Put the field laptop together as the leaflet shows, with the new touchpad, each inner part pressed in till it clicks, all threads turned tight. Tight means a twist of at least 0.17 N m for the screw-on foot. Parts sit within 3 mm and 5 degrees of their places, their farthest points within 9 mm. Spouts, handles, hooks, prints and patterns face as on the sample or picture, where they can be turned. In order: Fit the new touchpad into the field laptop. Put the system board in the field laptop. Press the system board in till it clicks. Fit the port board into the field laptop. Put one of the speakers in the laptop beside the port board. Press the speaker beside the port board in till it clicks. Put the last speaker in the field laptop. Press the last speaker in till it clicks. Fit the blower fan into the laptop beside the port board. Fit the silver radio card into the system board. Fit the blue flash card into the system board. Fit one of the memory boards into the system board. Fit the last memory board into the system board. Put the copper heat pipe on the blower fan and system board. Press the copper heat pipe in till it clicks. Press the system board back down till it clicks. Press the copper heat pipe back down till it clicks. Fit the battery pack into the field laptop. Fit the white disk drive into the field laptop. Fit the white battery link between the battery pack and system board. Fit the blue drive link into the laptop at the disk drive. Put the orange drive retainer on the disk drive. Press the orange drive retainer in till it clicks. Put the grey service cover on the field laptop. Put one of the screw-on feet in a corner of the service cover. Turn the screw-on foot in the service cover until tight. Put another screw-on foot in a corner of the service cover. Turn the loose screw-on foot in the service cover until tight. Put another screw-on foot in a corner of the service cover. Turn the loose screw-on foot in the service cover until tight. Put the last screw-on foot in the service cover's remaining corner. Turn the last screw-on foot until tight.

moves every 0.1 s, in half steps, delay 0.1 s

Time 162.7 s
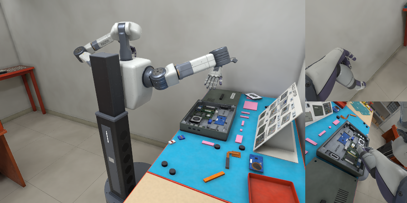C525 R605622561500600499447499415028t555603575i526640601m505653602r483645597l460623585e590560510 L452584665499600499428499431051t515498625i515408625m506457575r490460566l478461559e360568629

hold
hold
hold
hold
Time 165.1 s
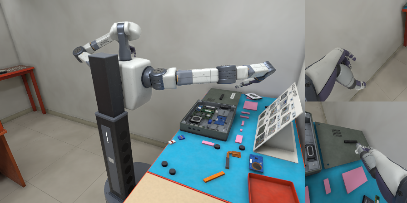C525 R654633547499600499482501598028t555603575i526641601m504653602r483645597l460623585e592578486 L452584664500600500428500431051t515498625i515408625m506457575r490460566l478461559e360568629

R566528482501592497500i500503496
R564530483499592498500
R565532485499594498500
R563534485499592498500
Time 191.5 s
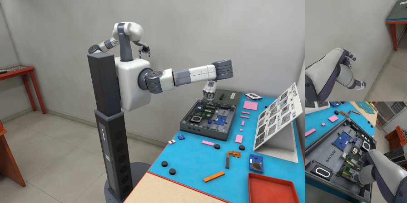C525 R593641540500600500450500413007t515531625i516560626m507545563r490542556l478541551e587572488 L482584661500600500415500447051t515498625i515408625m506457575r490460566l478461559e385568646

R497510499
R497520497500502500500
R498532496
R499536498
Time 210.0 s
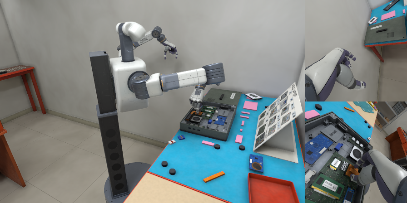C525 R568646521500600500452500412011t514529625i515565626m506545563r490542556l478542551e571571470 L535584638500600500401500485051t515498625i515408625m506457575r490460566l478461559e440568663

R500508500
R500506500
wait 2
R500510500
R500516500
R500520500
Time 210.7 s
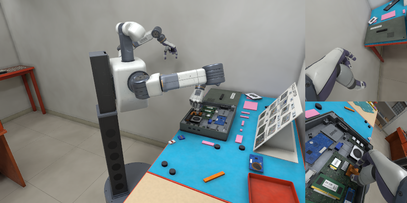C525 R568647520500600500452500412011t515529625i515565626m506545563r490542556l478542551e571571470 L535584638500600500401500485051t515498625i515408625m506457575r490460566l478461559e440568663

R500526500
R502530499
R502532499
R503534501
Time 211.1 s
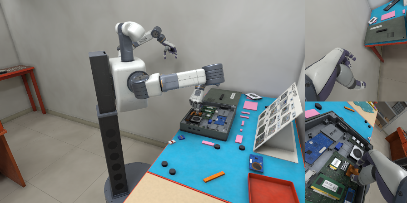C525 R568647520500600500452500412012t515528625i515564626m506545563r490542556l478542551e571572470 L534583638500600500401500485051t515498625i515408625m506457575r490460566l478461559e440568663

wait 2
R503528501r500501500
R503520501t501511497i501491498m500500502r500500502l500499501
R503508501t501503499i501498499m500499507r500499503l501498505
R502492499t500498500i500503500m500499506r500498508l501498507
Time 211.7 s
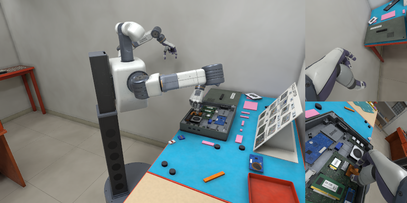C525 R568647520500600500452500412011t515528625i515565626m506545564r490542557l478541551e571572470 L534584638500600500401500485051t515498625i515408625m506457575r490460566l478461559e440568663

R502464499t500497500i500503500m500499508r500499505l501498506e496474495
R500430500t500496500i500503500l500499504e492454491
R498404501t500498500m500500504r500500502e489446490
R498396501r500499503l500500502e486446489
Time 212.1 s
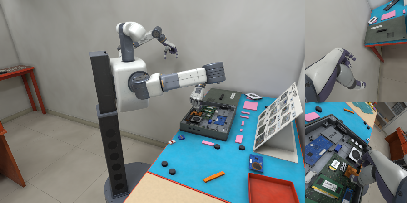C525 R568641520500600500452500412015t515526625i515568625m506543572r490541563l479539558e570568469 L535584638500600500401500485051t515498625i515408625m506457575r490460566l478461559e440568663

R500408500r500500502e484442494
R502428499i500499500r500500502e482442499
R500462500m500500501e486460504
R500486500
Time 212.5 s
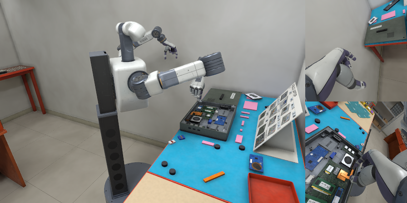C525 R568622520500600500452500412016t515525625i515568625m506543574r490541566l478539560e567555468 L535584638500600500401500485051t515498625i515408625m506457575r490460566l478461559e440568663

hold
hold
hold
hold
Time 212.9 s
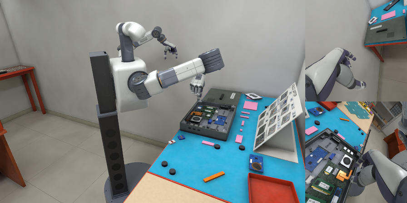C525 R568622521500600500452500412015t515525625i515568625m506543574r490541566l478539560e566555468 L535584638500600500401500485051t515498625i515408625m506457575r490460566l478461559e440568663

R503490492500518500500
R507480486500538500500
R513468475500562500500e492490456
R516462467500580500500e486484443
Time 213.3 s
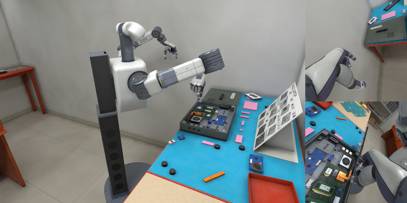C525 R569619519500600500439500421015t515525625i515568625m506543574r490541566l478539560e566554463 L535584638500600500401500485051t515498625i515408625m506457575r490460566l478461559e440568663

R518458462500590500500e481486427
R517460460500592500500e479492422
R517462460500594500500e473494418
R518464462500592500500e468494418
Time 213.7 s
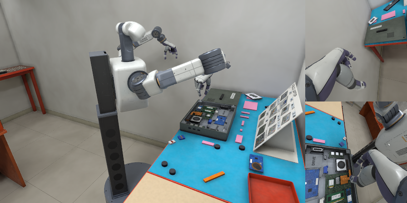C525 R572611512500600500405500468015t515525625i515568625m506543574r490541566l478539560e562552449 L535584638500600500401500485051t515498625i515408625m506457575r490460566l478461559e440568663

R518464462500594500500e462496414
R516464462500592500500e461510410
R516466462500592500500e457522407
R518466462502592499500e455532408
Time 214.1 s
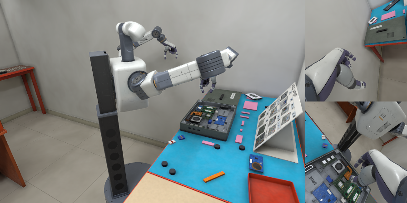C525 R575605505500600500402501522015t515525625i515568625m506543574r490541566l478539560e557552437 L535584638500600500401500485051t515498625i515408625m506457575r490460566l478461559e440568663

R518466462500594500500e450530411
R518468462500592500500e444524417
R516468462500592500500e439518424
R516468462500592500500e435516430
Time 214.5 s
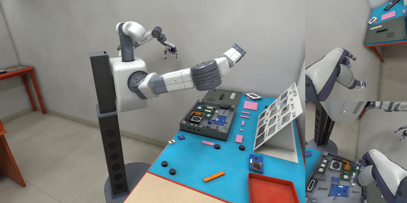C525 R579598497500600500439501579015t515525625i515568625m506543574r490541566l478539560e544558416 L535583638500600500401500486051t515498625i515408625m506457575r490460566l478461559e440568663

R516468462500592500500e435518437
R518470462500592500500e438520444
R518472462500592500500
R518472462500594500500
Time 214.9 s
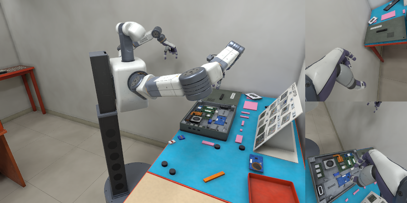C525 R582592489500600500496500600015t515525625i515568625m506543574r490541566l478539560e533562405 L535584638500600500401500485051t515498625i515408625m506457575r490460566l478461559e440568663

R517472464500592500500
R517472464500594500500
R517474464500594500500
R517476464500592500500e489514490
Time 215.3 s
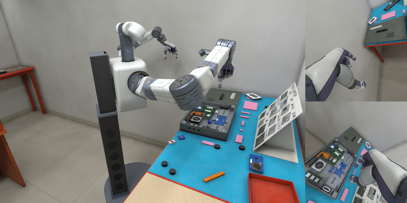C525 R585588483500600500548500588015t515525625i515568625m506543574r490541566l478539560e527565401 L535584638500600500401500485051t515498625i515408625m506457575r490460566l478461559e440568663

R515482469500576500500
R512490477500558500500
R508496488500532500500
R502500495
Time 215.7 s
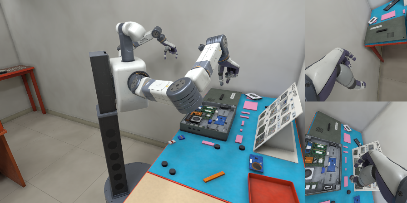C525 R588584477500600500585500552015t515525625i515568625m506543574r490541566l478539560e526567400 L535584638500600500401500485051t515498625i515408625m506457575r490460566l478461559e440568663

hold
hold
hold
B500500499
B500500494
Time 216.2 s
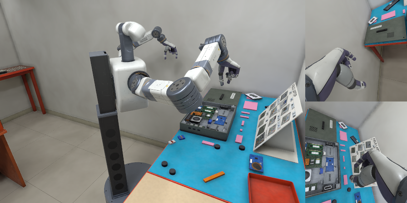C525 R589584476500600500588500548015t515525625i515568625m506543574r490541566l478539560e526567400 L535584638500600500401500485051t515498625i515408625m506457575r490460566l478461559e440568663

B500500486
B500500478
B500500470
B500500464
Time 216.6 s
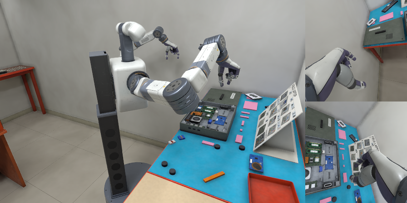C525 R586584470500600500590500544015t515525625i515568625m506543574r490541566l478539560e519567396 L540584634500600500400500490051t515498625i515408625m506457575r490460566l478461559e449568663

B500500457
B500500450
B500500444
B500500439
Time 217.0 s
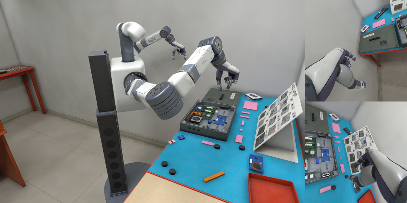C525 R579584453500600500595500531015t515525625i515568625m506543574r490541566l478539560e501567388 L554584622500600500400500503051t515498625i515408625m506457575r490460566l478461559e468568662

B500500432
B500500428
B500500425
B500500422
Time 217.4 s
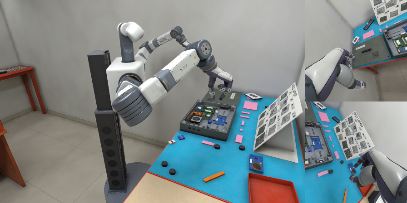C525 R562584429500600500599500512015t515525625i515568625m506543574r490541566l478539560e472567381 L572584599500600500403499523051t515498625i515408625m506457575r490460566l478461559e497568656

B500500417
B500500416
B500500413
B500500414
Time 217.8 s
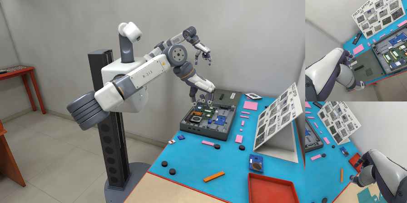C525 R537584406500600500599500488015t515525625i515568625m506543574r490541566l478539560e437567380 L588584568500600500411499546051t515498625i515408625m506457575r490460566l478461559e529568641

B500500412
B500500413
B500500413
B500500416
